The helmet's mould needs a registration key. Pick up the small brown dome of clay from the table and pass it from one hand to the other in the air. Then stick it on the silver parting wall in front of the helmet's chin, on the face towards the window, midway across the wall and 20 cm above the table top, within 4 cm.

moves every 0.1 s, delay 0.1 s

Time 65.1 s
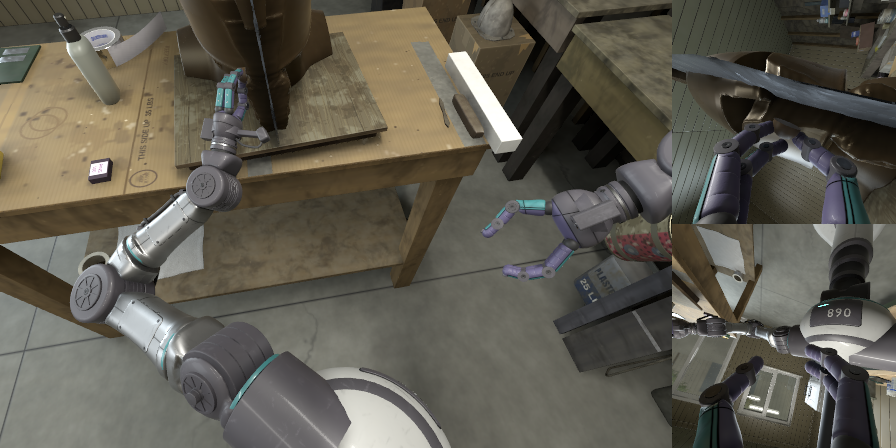C558 R542583293423562486542533415033t500477596i508522597m492522596e568566245 L461583367517454587516589543008t500512596i508488597m492499595e414625297

hold
hold
hold
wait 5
L501499500
L503500501
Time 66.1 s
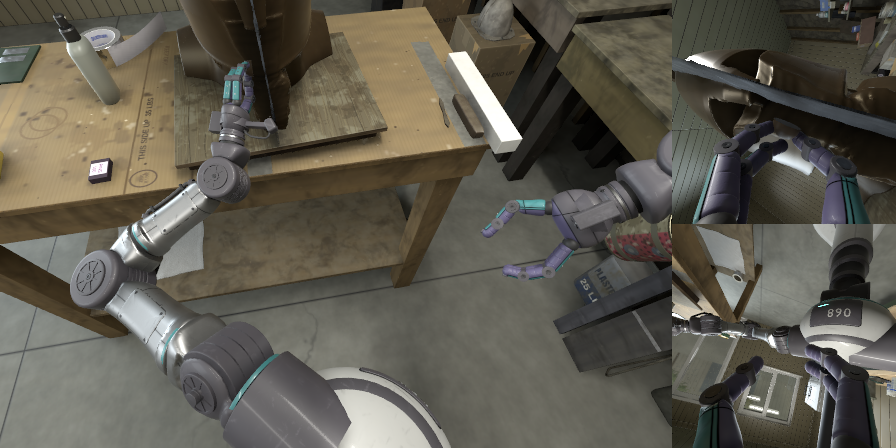C558 R542583293423562486542533415033t500477596i508522597m492522596e568566245 L463583370515455588516589543008t500512596i508488597m492499595e416622300

L505500501
L506500501
L506499501
L506499502
L506500502
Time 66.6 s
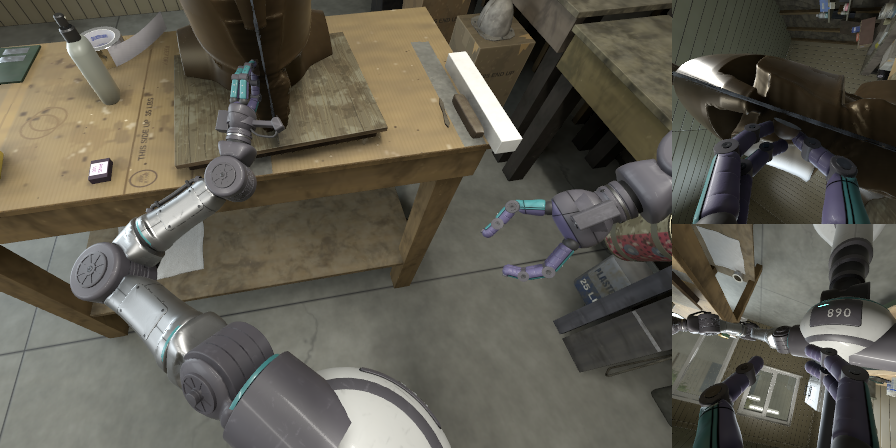C558 R542583293423562486542533415033t500477596i508522597m492522596e568566245 L466583371515455588516589543008t500512596i508488597m492499595e416619302

L505500501
L505500501
L506500501i500507497m500501500
L500500500t500496499i500509497
L499499499
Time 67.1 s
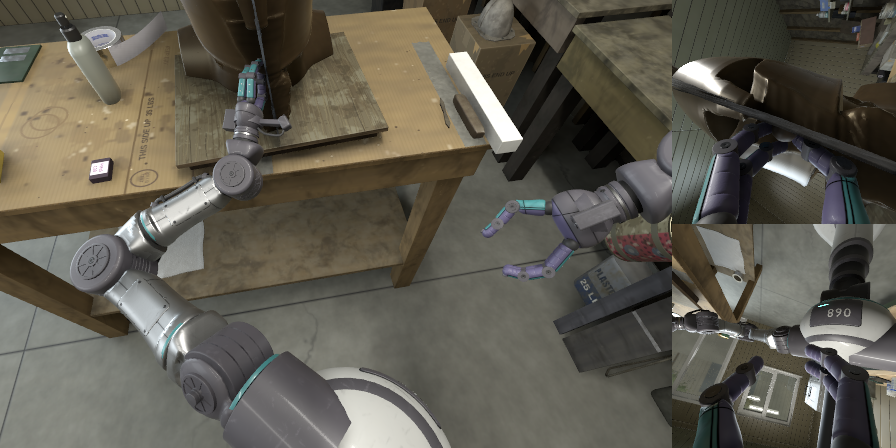C558 R542583293423563486542532415033t500477596i508522597m492522596e568566245 L467583372515455588516589543008t500512595i508487597m492499595e417618303

hold
hold
L501500500t500495498
Lm500501499
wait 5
Lt500496499i500508498
Lt500498499i500503499
Lt500501500i500500499
Li500499500m500499500
Lt500501500m500498500
Lt500501500i500499500
Lt500503500i500498500m500497500
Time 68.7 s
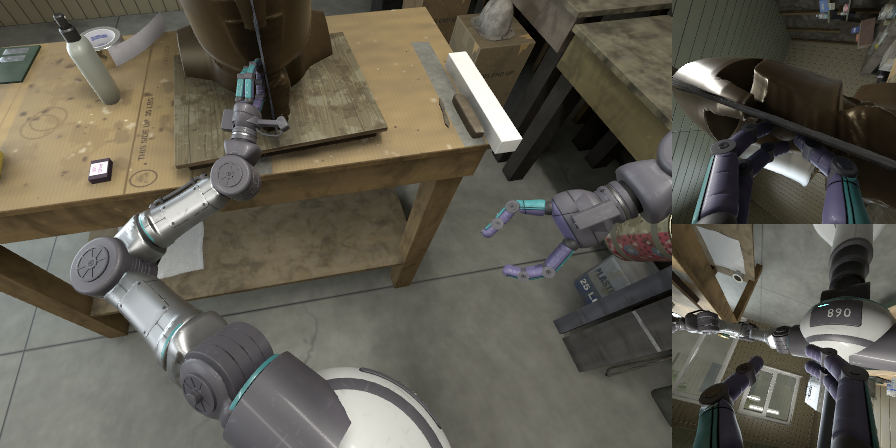C558 R542583293423562486542533415033t500477596i508522597m492522596e568566245 L467583371515455588516589543010t500513596i508485597m492500594e417618303

Lt500507500i500494500m500491501
L500499500t500507500m500486502
Lt500507500i500497499m500486502
Lt500506501i500501500m500490502
Lt500506501i500501500m500494501
